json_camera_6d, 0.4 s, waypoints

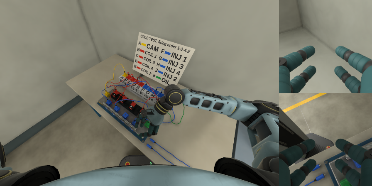R 12 173 440, -54 76 37, -46 -63 62, 30, tips 19 -23 131, 19 23 131, -19 23 131, -19 -23 131. L -425 -311 177, 11 -97 -19, 47 -12 88, 30, tips 19 23 131, 19 -24 131, -19 -24 131, -19 23 131. Base. Head -2 52. Camera 1470, 0 -61 -79
{"right": {"position": [0.012, 0.173, 0.440], "rotation": [-0.707, -0.165, -0.688, -0.459, -0.632, 0.624], "gripper": 0.030, "thumb": [0.019, -0.023, 0.131], "index": [0.019, 0.023, 0.131], "middle": [-0.019, 0.023, 0.131], "ring": [-0.019, -0.023, 0.131]}, "left": {"position": [-0.425, -0.311, 0.177], "rotation": [0.877, 0.189, -0.442, 0.467, -0.116, 0.876], "gripper": 0.030, "thumb": [0.019, 0.023, 0.131], "index": [0.019, -0.024, 0.131], "middle": [-0.019, -0.024, 0.131], "ring": [-0.019, 0.023, 0.131]}, "base": [0.000, 0.000, 0.000], "head": [-0.036, 0.909]}

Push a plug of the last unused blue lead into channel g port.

{"right": {"position": [0.085, 0.174, 0.461], "rotation": [-0.541, -0.465, -0.700, -0.192, -0.743, 0.642], "gripper": 0.030, "thumb": [0.019, -0.023, 0.131], "index": [0.019, 0.023, 0.131], "middle": [-0.019, 0.023, 0.131], "ring": [-0.019, -0.023, 0.131]}, "left": {"position": [-0.424, -0.311, 0.177], "rotation": [0.877, 0.189, -0.442, 0.467, -0.117, 0.876], "gripper": 0.031, "thumb": [0.019, 0.023, 0.131], "index": [0.019, -0.024, 0.131], "middle": [-0.019, -0.023, 0.131], "ring": [-0.019, 0.023, 0.131]}, "base": [0.000, 0.000, 0.000], "head": [-0.034, 0.909]}
